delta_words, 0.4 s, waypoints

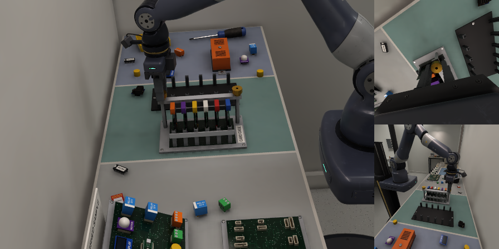R -120 743 1176, 0 100 0, 16 0 99, 27. Base. Camera 865, -4 59 81, 100 7 0

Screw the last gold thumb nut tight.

R right 0 cw 52 close 3 B500500500
